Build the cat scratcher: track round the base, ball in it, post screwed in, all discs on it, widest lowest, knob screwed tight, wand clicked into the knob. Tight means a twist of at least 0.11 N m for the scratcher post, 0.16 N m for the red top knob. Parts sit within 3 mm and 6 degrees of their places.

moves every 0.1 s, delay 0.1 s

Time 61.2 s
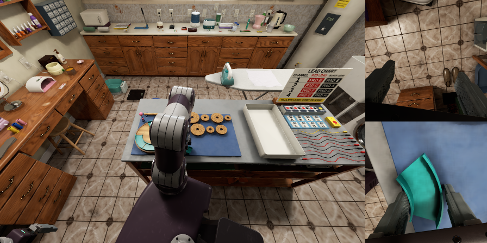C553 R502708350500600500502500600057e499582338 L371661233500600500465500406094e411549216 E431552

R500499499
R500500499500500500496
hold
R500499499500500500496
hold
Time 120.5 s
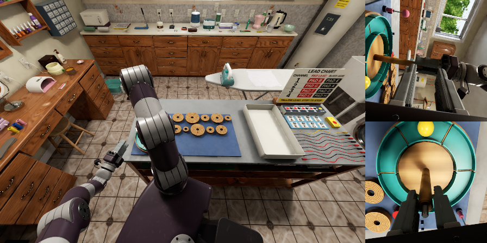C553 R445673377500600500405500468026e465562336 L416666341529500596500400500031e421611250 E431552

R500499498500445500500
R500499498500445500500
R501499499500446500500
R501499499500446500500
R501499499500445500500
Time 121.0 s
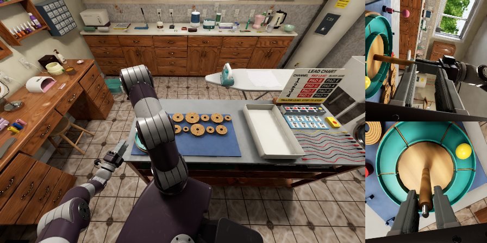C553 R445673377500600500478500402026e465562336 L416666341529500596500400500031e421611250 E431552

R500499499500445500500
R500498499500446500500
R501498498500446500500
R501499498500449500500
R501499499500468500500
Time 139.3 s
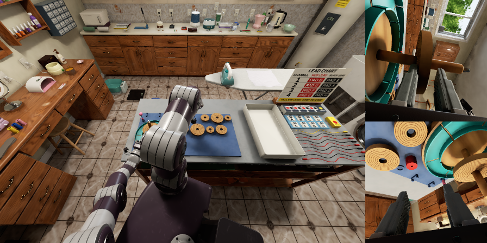C553 R491668391448578534437492423054e505575325 L442683366529500596500400500028e437633264 E431552

R555535506500516499500 L499516498479500507500
R555535506500516499500 L501521497473501509500
R555535505501515499500 L501522496472501509500
R550533505501513499500 L498513493480500506500
R544530504500511499500 L496502488
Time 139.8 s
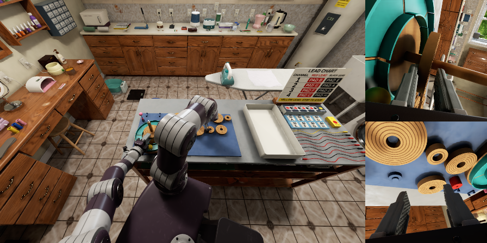C553 R521687394459578547419492442054e520591329 L441692366527540588512408538028e437618268 E431552

R533527503500509499500 L495494484
R524524501501507499500 L495489483500500500503
R514515500 L496479487504500498500
R505505500 L498469493509500497500
R501500500500501499500 L499459495515500495500
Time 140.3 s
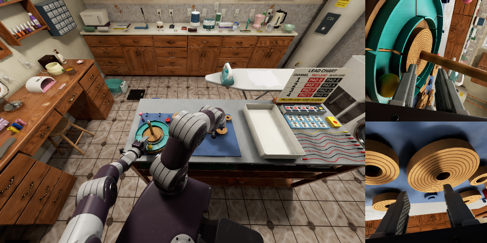C553 R534699396464578551413492451054e526601331 L439686359526540588511408538031e435609264 E431552

L499452495519501493500
L498452495520501493500
L498455495519500495500
L498461495515500496500
L499468496512500497500
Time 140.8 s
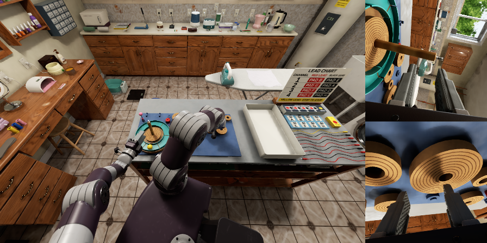C553 R534699396465578551413492452054e526601331 L438661356529507596502400507031e434602260 E431552

L499479497508500498500
hold
hold
hold
hold
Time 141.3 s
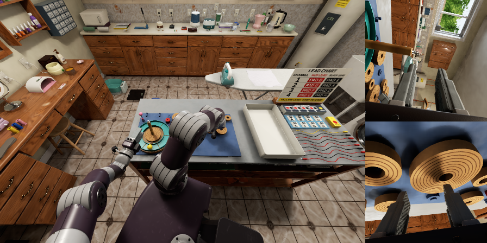C553 R534700396465578551413492452054e526601331 L438656355529500596500400500031e434601259 E431552

hold
R499499499
L499499499
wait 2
R498501499
R497504498
R498506498
R499506498
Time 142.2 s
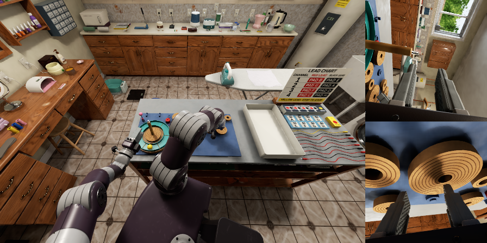C553 R533701396465578551413492452054e526603331 L438656355529500596500400500031e434602259 E431552

R499505499
R499503499
R500501499
hold
hold
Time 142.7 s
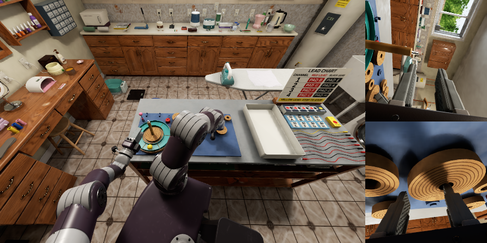C553 R533703396465578551413492452054e526604331 L438656355529500596500400500031e434602259 E431552

R499499499500500500497
hold
R499499499500500500497
hold
R500499499500500500497
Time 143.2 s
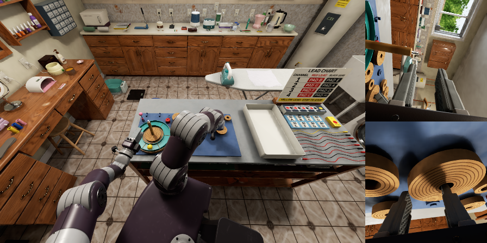C553 R533703396465579551413492452048e526604331 L438656355529500596500400500031e434602259 E431552

hold
R500499499500500500497
hold
hold
hold
R499488499
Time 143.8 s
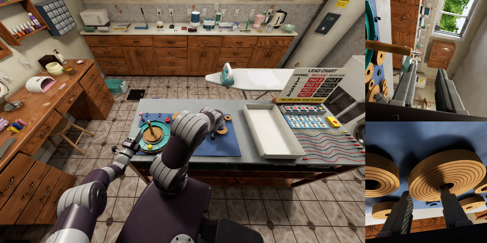C553 R533703396465579551413492452044e526604331 L438656355529500596500400500031e434602259 E431552

R498477499
R492467498500497500500
R483462497500493500500
R468460496500490500500
R455462494500489501500
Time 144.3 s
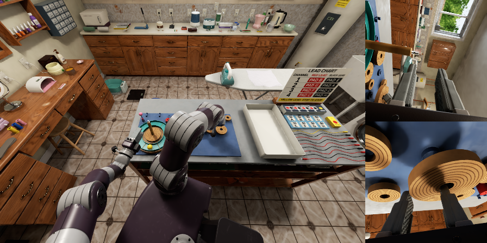C553 R528689395462579549416493447044e520590329 L438656355529500596500400500031e434602259 E431552

R447464492500487501500
R444465492500485501500
R444464492500484501500
R445464492499484501500
R445464491499484501500
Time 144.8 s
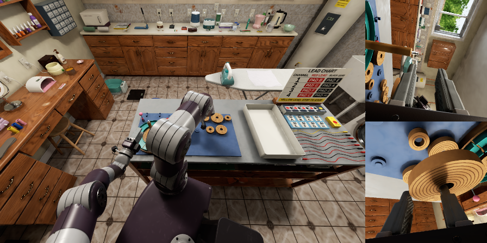C553 R501670392452579539431493428044e506574324 L438656356529500596500400500031e434602259 E431552

R445465491500484501500
R443468491500484501500
R441473491500485501500
R440481491500486501500
R442488492500488501500
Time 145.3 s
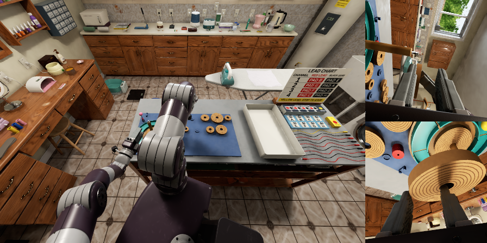C553 R470654388443579524453493412044e493565320 L438656356529500596500400500031e434602260 E431552

R449494493500491501500
R457498494500494501500
R468501495
R479503495
R490503497
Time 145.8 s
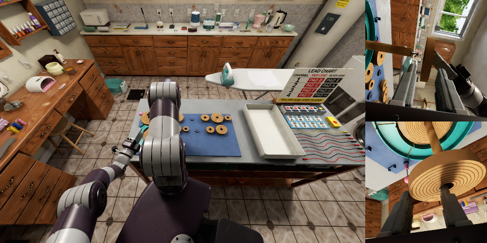C553 R447653385441579517463493407044e485565320 L438656356529500596500400500031e434602259 E431552

hold
R500499499
hold
L501499501
L503499510
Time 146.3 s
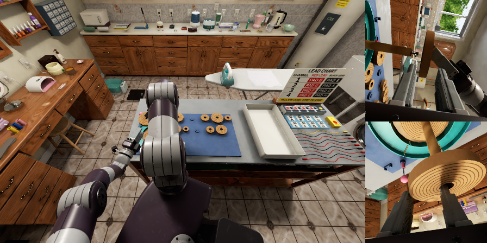C553 R445654385440579517464492407044e485565321 L438656356529500596500400500031e434602260 E431552

L506500519500501500497
R501499499499500499500 L507500522
L506500521500500500497
L504499515
L503499509
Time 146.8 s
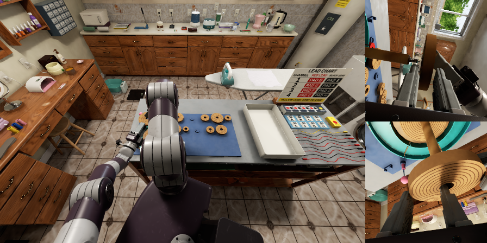C553 R445654385441579516463492407044e485565321 L441657367530500595500400500025e436608264 E431552

R500498498
L501499500
hold
L500499499500500500497
hold
L500499498500500500497
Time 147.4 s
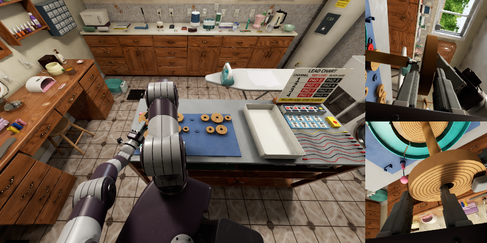C553 R445654385441579516463492407044e485565321 L441657368530500596500400500022e437608265 E431552

hold
L501499499500500500497
L501499499
L501499499500500500497
hold
R500499498500500500509
